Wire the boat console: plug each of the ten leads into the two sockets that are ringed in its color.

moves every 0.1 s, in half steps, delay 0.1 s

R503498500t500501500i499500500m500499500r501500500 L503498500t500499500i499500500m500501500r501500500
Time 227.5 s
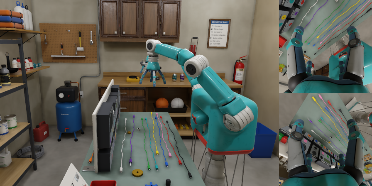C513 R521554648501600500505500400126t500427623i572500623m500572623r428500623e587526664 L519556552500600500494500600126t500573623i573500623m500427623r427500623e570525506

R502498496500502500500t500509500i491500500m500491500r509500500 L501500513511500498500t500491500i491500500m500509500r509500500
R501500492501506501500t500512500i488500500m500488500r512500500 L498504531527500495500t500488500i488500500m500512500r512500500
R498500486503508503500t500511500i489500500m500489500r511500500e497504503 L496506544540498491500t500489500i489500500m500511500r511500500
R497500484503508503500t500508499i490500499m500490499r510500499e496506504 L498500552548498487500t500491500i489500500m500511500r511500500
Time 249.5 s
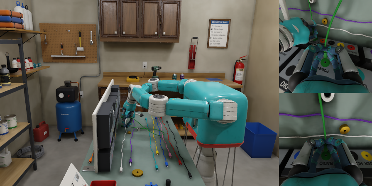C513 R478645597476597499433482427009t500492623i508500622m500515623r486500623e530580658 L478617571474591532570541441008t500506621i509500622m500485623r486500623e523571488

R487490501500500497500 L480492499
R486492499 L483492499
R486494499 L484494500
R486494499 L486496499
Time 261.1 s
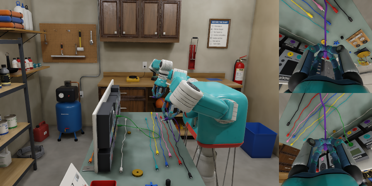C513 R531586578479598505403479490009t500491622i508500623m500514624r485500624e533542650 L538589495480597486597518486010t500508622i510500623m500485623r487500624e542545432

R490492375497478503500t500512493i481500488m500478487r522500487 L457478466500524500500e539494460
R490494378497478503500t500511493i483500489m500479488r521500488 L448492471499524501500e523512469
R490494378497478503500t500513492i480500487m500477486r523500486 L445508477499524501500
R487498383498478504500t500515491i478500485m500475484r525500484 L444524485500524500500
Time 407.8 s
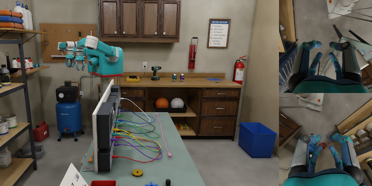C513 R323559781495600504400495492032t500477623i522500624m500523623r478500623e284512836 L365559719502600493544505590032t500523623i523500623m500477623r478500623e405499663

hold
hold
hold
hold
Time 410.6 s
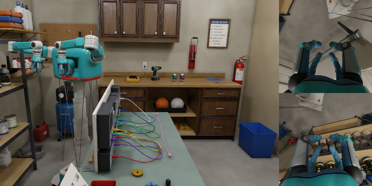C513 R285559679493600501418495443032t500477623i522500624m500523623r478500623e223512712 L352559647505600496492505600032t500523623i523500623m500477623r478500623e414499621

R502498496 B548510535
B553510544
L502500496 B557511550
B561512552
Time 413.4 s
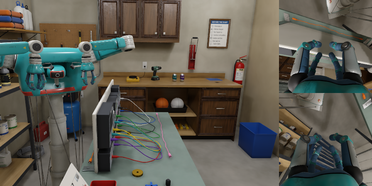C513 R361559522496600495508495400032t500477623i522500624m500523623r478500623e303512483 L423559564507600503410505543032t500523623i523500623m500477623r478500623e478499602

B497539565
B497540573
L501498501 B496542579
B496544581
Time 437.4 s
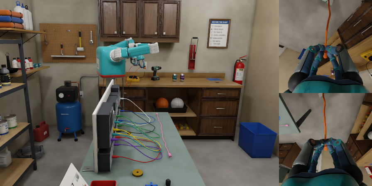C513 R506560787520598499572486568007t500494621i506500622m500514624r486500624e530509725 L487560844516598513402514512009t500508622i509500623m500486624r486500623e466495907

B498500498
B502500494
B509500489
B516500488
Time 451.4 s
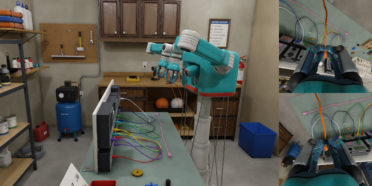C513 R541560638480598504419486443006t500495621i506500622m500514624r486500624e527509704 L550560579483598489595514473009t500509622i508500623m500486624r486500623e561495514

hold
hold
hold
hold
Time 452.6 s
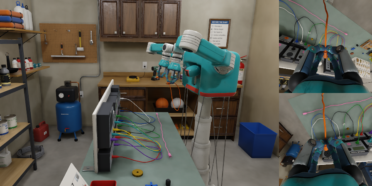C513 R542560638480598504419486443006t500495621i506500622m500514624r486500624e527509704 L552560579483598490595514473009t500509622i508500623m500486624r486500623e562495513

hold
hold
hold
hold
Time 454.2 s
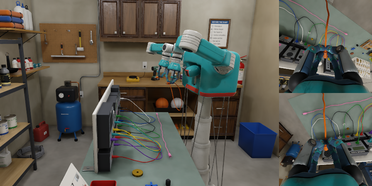C513 R542560638480598504419486443006t500495621i506500622m500514624r486500624e527509704 L552560579483598490595514473009t500509622i508500623m500486624r486500623e562495513

hold
hold
hold
hold
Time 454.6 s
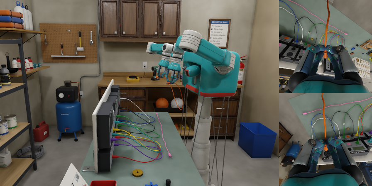C513 R542560638480598504419486443006t500495621i506500622m500514624r486500624e527509704 L552560579483598490595514473009t500509622i508500623m500486623r486500623e562495513

hold
hold
hold
hold
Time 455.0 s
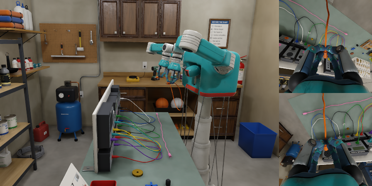C513 R542560638480598504419486443006t500495621i506500622m500514624r486500624e527509704 L552560579483598490595514473009t500509622i508500623m500486623r486500623e562495513

hold
hold
hold
hold
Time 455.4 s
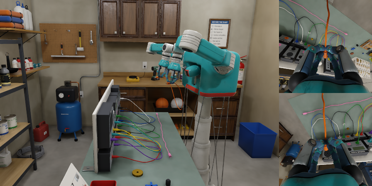C513 R542560638480598504419486443006t500495621i506500622m500514624r486500624e527509704 L552560579483598490595514473009t500509622i508500623m500486623r486500623e562495513

hold
hold
hold
hold
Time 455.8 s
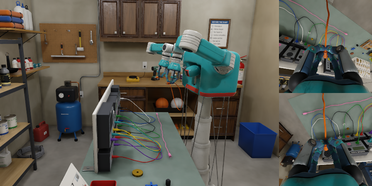C513 R542560638480598504419486443006t500495621i506500622m500514624r486500624e527509704 L552560579483598490595514473009t500509622i508500623m500486623r486500623e562495513

hold
hold
hold
hold
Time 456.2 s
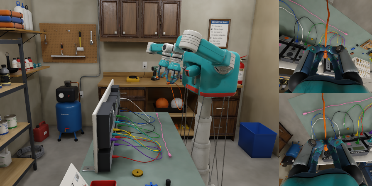C513 R542560638480598504419486443006t500495621i506500622m500514624r486500624e527509704 L552560579483598490595514473009t500509622i508500623m500486623r486500623e562495513

hold
hold
hold
hold
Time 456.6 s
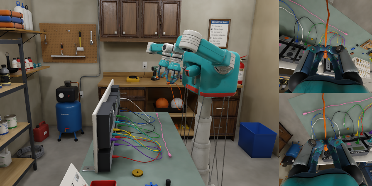C513 R542560638480598504419486443006t500495621i506500622m500514624r486500624e527509704 L552560579483598490595514473009t500509622i508500623m500486623r486500623e562495513

hold
hold
hold
hold
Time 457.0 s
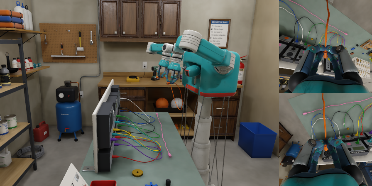C513 R542560638480598504419486443006t500495621i506500622m500514624r486500624e527509704 L552560579483598490595514473009t500509622i508500623m500486623r486500623e562495513

hold
hold
hold
hold
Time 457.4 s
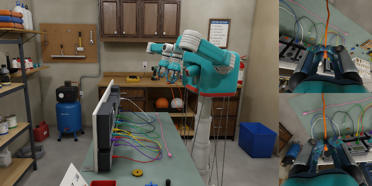C513 R542560638480598504419486443006t500495621i506500622m500514624r486500624e527509704 L552560579483598490595514473009t500509622i508500623m500486623r486500623e562495513

hold
hold
hold
hold
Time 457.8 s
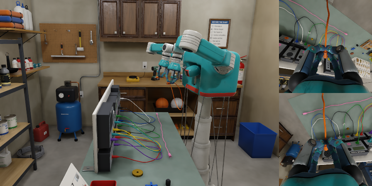C513 R542560638480598504419486443006t500495621i506500622m500514624r486500624e527509704 L552560579483598490595514473009t500509622i508500623m500486623r486500623e562495513

hold
hold
hold
hold
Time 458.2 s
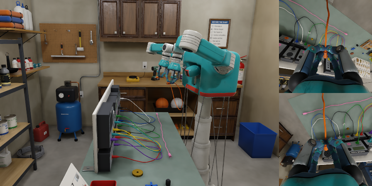C513 R542560638480598504419486443006t500495621i506500622m500514624r486500624e527509704 L552560579483598490595514473009t500509622i508500623m500486623r486500623e562495513

hold
hold
hold
hold
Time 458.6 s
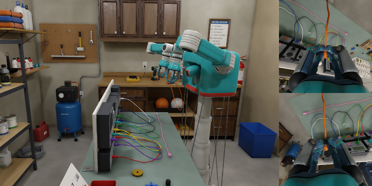C513 R542560638480598504419486443006t500495621i506500622m500514624r486500624e527509704 L552560579483598490595514473009t500509622i508500623m500486623r486500623e562495513

hold
hold
hold
hold
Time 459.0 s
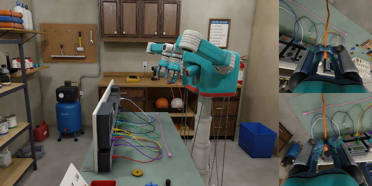C513 R542560638480598504419486443006t500495621i506500622m500514624r486500624e527509704 L552560579483598490595514473009t500509622i508500623m500486623r486500623e562495513

hold
hold
hold
hold
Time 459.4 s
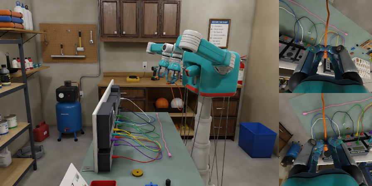C513 R542560638480598504419486443006t500495621i506500622m500515624r486500624e527509704 L552560579483598490595514473009t500509622i508500623m500486623r486500623e562495513

hold
hold
hold
hold
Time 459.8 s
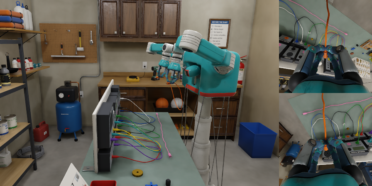C513 R542560638480598504419486443006t500495621i506500622m500515624r486500624e527509704 L552560579483598490595514473009t500509622i508500623m500486623r486500623e562495513

hold
hold
B499500501
B495500510
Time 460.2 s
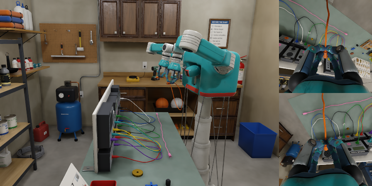C513 R542560638480598504419486443006t500495621i506500622m500515624r486500624e527509703 L552560579483598490595514473009t500509622i508500623m500486623r486500623e562495513

B486500526
R507496499 B477500542
L513494499 B471501553
B469502561
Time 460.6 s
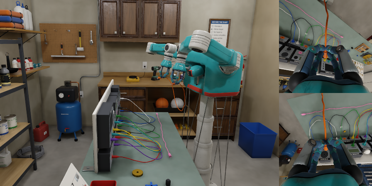C513 R548560634480598502424486437006t500495621i506500622m500515624r486500624e528509699 L563560576484598488597514481009t500509622i508500623m500486623r486500623e575495512

R500498500 B471503566
B476504565
B483504553
B493506536
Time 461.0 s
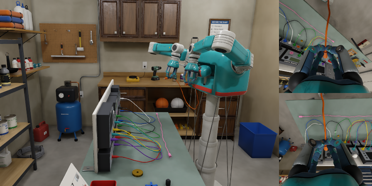C513 R558560627480598500433486427006t500495621i506500622m500515624r486500624e530509689 L581560571485598486599514494009t500509622i508500623m500486623r486500623e602495510

B507507524
B522507519
R493500493 B537506513
R493500498 L492500497 B548504511
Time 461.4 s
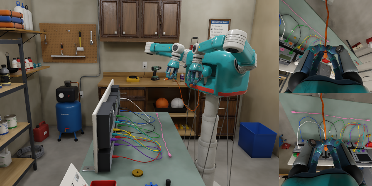C513 R555560615480598497441485421006t500495621i506500622m500515624r486500624e521509675 L583560563486598485599515504009t500509622i508500623m500486623r486500623e613495505

B555504516
B556504519
B552505516
B543505508
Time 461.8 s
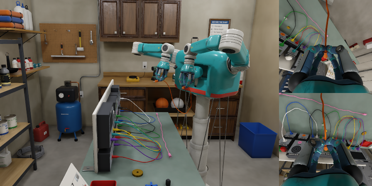C513 R534560597480598495449486415006t500495621i506500622m500515624r486500624e498509654 L567560547488598484598514514009t500509622i508500623m500486623r486500623e605495493

B530506496
B514507484
B505507475
B503505477
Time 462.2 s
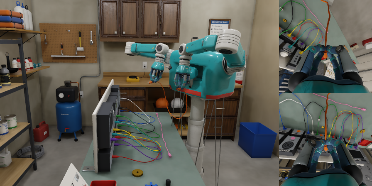C513 R526560590481598495450486415006t500495621i506500622m500515624r486500624e486509643 L560560541489598484598514515009t500509622i508500623m500486623r486500623e598495486

B503504471
L495502497 B502504457
B502504445
B502502439
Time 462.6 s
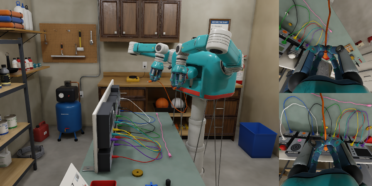C513 R526560598480598497441486420006t500495621i506500622m500515624r486500624e490509653 L554560545487598485599514505009t500509622i508500623m500486623r486500623e587495486

R503496503 B502499434
B503497430
L497498500 B503496425
B502494425
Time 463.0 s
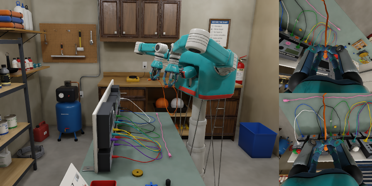C513 R526560613480598501427486434006t500495621i506500622m500515624r486500624e501509673 L543560555484598488598514485009t500509622i508500623m500486623r486500623e565495491

L501496501 B502492431
B502489439
B501487448
B501485459
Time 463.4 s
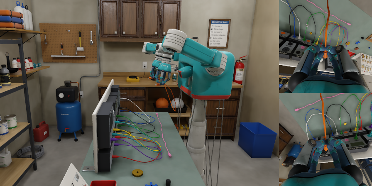C513 R529560628480598505414486450006t500495621i506500622m500515624r486500624e518509693 L533560568482598491593514465009t500509622i508500623m500486623r486500623e540495501

B500483469
B499482484
L503498497
hold
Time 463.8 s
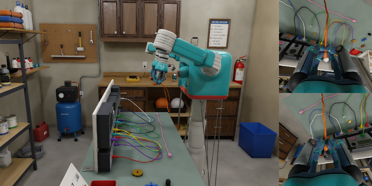C513 R530560633481598507411486457006t500495621i506500622m500515624r486500624e526509700 L530560573481598493590514458009t500509622i508500623m500486623r486500623e530495506

hold
R501498499
hold
hold
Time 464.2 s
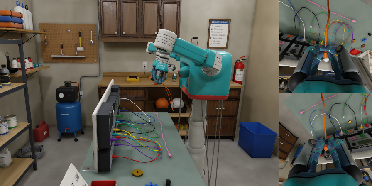C513 R530560633481598507411486457006t500495621i506500622m500515624r486500624e526509700 L530560573481598493590514458009t500509622i508500623m500486623r486500623e530495507

hold
hold
hold
hold
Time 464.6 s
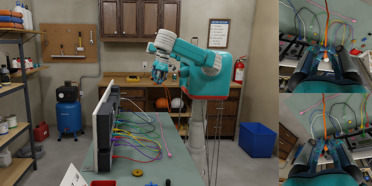C513 R531560633481598507411486457006t500495621i506500622m500515624r486500624e527509700 L531560573481598493589514457009t500509622i508500623m500486623r486500623e530495507

B500500500
hold
hold
R500508503500498500500 L500508503500502500500
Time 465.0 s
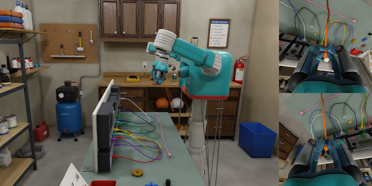C513 R531560633481598507411486458006t500495621i506500622m500515624r486500624e527509700 L530560573481598493589514457009t500509622i508500623m500486623r486500623e530495507

R491524505500496500500 L491524505
R478550511501494501500 L482548510500506500500
R468572515501490501500 L477570513500510503500
R461590519500486503500 L469588517500510503500
